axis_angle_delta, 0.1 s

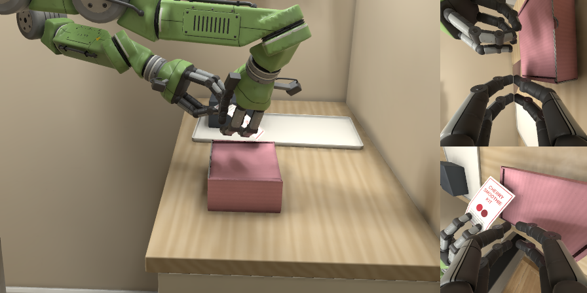R 526 -175 133, -28 52 -81, 13 -82 -56, 6, tips 18 -11 146, 18 11 146, -18 11 146, -18 -11 146. L 508 -73 143, 87 -32 -37, -35 12 -93, 0, tips 19 5 146, 18 -6 146, -18 -4 146, -18 7 146. Base. Camera 457 -1283 481, 4 94 -34, 100 -3 3

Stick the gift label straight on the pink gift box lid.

right position: 0.0 -0.3 0.0; rotation: 0.98 -0.18 -0.02 0.1; gripper: 0.6; thumb: 0.0 0.0 0.0; index: 0.0 0.0 0.0; middle: 0.0 0.0 0.0; ring: 0.0 0.0 0.0
left position: 0.0 -0.3 0.0; rotation: 0.99 -0.10 0.04 0.3; thumb: 0.0 -1.2 -0.6; index: 0.0 1.7 -0.8; middle: 0.0 1.7 -0.9; ring: 0.0 -1.5 -0.7
base: -0.2 -3.1 2.1
